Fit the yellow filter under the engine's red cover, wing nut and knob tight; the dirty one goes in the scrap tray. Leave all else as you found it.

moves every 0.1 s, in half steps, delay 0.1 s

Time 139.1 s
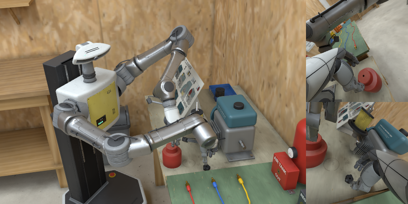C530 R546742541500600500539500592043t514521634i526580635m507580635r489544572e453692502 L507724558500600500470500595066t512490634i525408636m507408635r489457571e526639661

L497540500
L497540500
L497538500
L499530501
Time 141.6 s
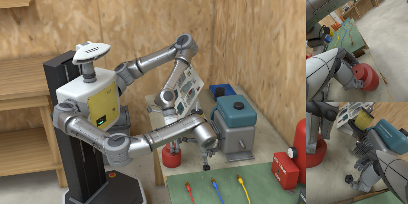C530 R546742541500600500539500592043t514521634i525580635m507580635r489544572e453692502 L507735558499600500469500595046t513482634i526420635m507420635r489456566e531648658

L497412500t501482497r500499497e462434518
L497394500t501482497r500499497e452426522
L497388500t501482497r500499498e447428524
L497388500t501482497r500499498e450436524
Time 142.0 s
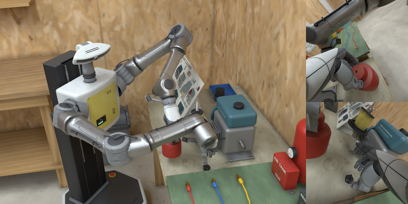C530 R546742541500600500539500592043t514521634i525580635m507580635r489544572e453691502 L507718558499600500469500595046t513482634i526420635m506420635r489455562e523635663

L497388500t501482497r500498499e456448521
L499388501t501482497e462458518
L499388501t501482497
L504390507501500499500t501482497
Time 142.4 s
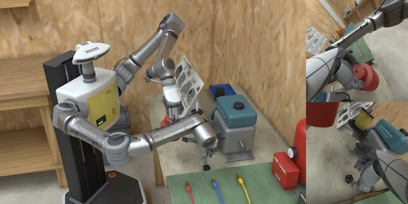C530 R546742541500600500539500592043t514521634i525580635m507580635r489544572e453691502 L507694558499600500470500595046t513482634i526420635m506420635r489453560e513622669

L514394514501502499500t501482497
L531406529501508499500t501482497
L552426547500512500500t501482497e511516543
L569450561500516500500t501482497m500509498e519528551
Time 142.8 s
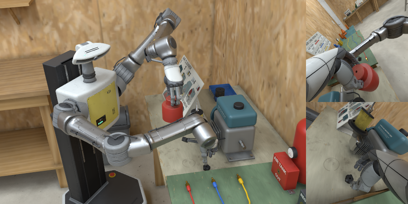C530 R545742541500600500539500592043t514521634i525580635m507580635r489544572e453691502 L510671561500600500472500596046t513482634i526420635m506420635r489453560e510620675

L577472570500518500500t501482497e528538551
L580490573501518499500t501482497e529544550
L581498571501520499500t501482497e527544544
L570512563501516499500t501482497e524540536
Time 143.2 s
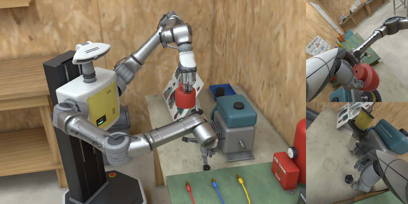C530 R546742541500600500539500592043t514521634i526580635m507580635r489544572e453691502 L527664575500600499485501599046t513482634i526420635m507420635r489453560e515627687

L549532544501512501500t501482497e520534526
L528546526t501482497
L508550509501502499500t501482497
L499552501t501482497
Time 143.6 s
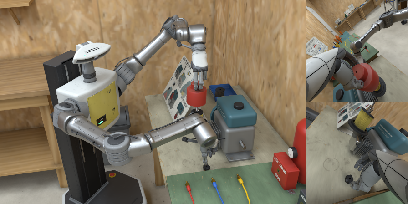C530 R546742542500600500539500592043t514521634i526580635m507580635r489544572e453691502 L539670585499600500495500600046t513482634i526420635m507420635r489453560e518635694

L497552500t500482497
L497554500t500482497
L497552500t500482497e508514500
L497548500t500482497e507510499
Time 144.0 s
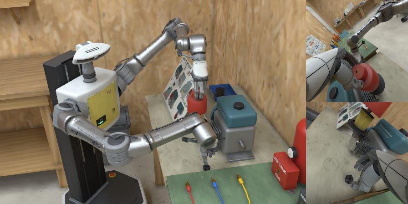C530 R546742541500600500539500592043t514521634i526580635m507580635r489544572e453691502 L539682585500600500495500600046t513482634i526420635m507420635r489453560e521639696

L496542499t500482497
L497530500t500482497
Lt500482497
L497500500t500482497
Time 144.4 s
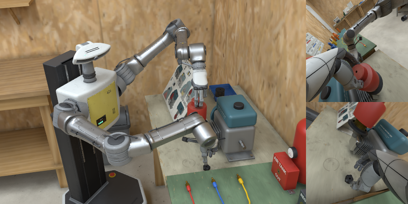C530 R546742541500600500539500592043t514521634i526580635m507580635r489544572e453691502 L539692585500600500495500600046t513482634i526420635m507420635r489453560e522641697

Lt500482497
Lt500482497
Lt500482497
Lt500482497
L496496499t500482497
Lt500482497
Lt500482497
Lt500482497
Lt500482497
Lt500482497
L499500501t500482497
L497502503t500482497
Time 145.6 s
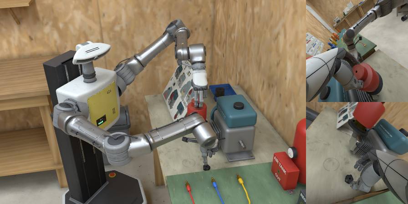C530 R546742542500600500539500592043t514521634i526580635m507580635r489544572e453691502 L539692585500600500495500600046t513482634i526420635m507420635r489453560e522641697

L497504503t500482497
L497506500t500482497
L497508500t500482497
L497508500t500482497
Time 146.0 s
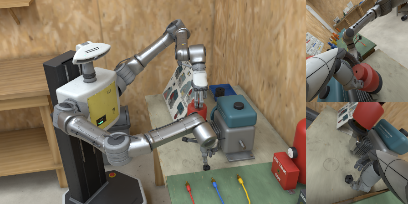C530 R546742542500600500539500592043t514521634i526580635m507580635r489544572e453691502 L539694586500600500495500600046t513482634i526420635m507420635r489453560e522641697

L497508500t500482497
L497508500t500482497
L497508500t500482497
L497508500t500482497
